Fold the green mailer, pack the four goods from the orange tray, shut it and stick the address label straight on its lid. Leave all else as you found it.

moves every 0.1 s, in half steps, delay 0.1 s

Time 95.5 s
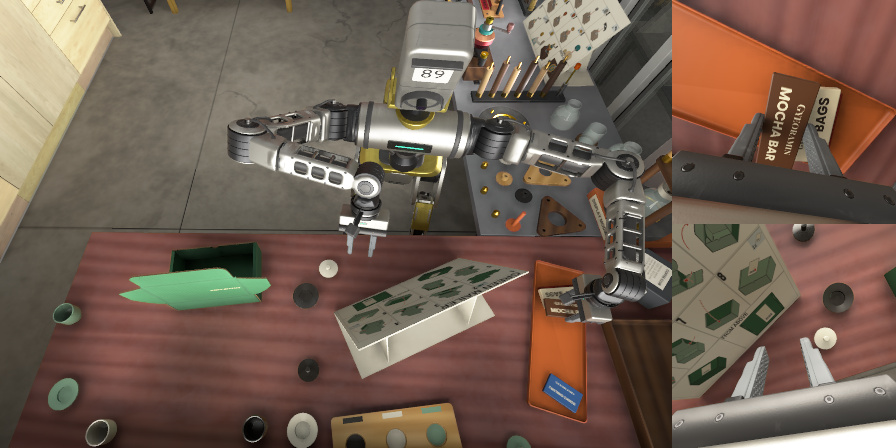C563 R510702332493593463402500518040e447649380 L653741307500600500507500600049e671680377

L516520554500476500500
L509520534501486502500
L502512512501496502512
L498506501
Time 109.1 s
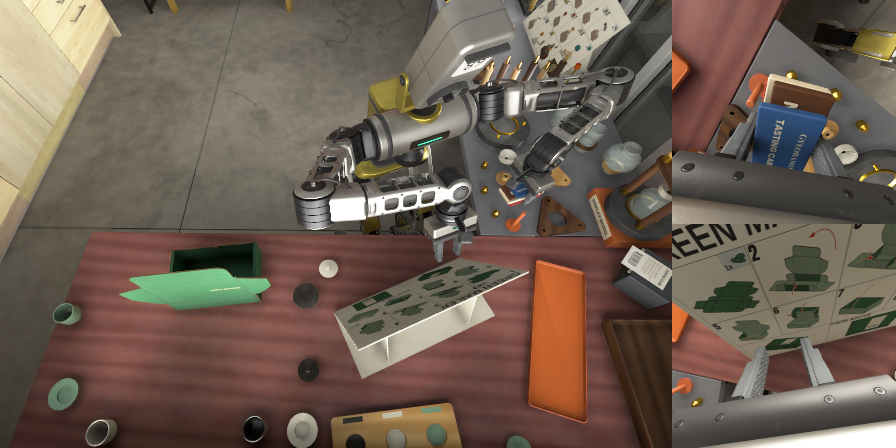C563 R571702330515593466408500460040e492649334 L635721391513599505461500592058e678665440

B495500583
L501500502 B495499583
B496499584
B496500584
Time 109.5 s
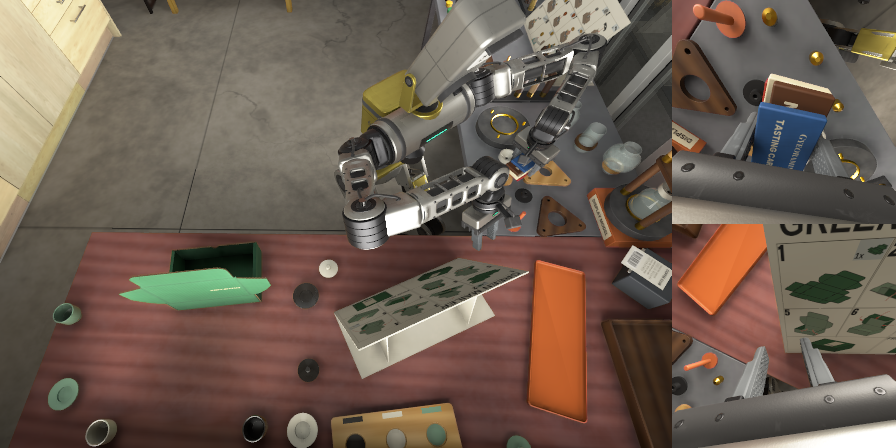C563 R595702341523593471422500438040e517649324 L641722416511599508439500579058e671665474

B496500583
B495500582
B496500580
B496500578
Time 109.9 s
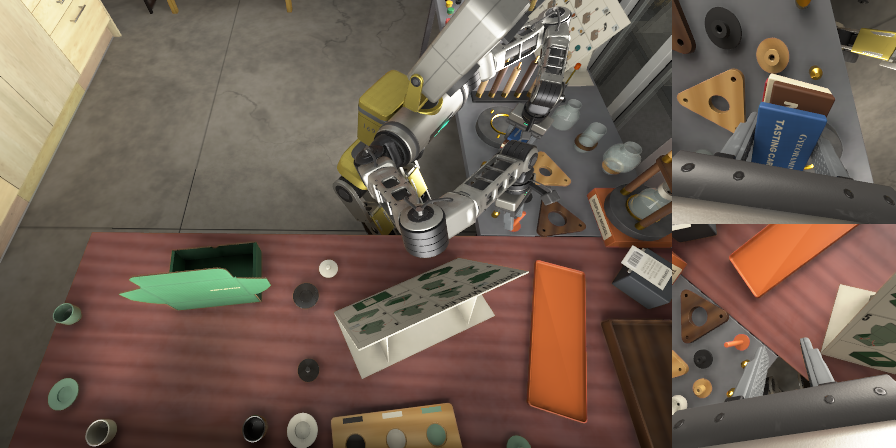C563 R615702356530593477440500420040e545649321 L642722441509599511421500562058e656665505

B496499575
L499498498 B496499572
B496500568
B497500564
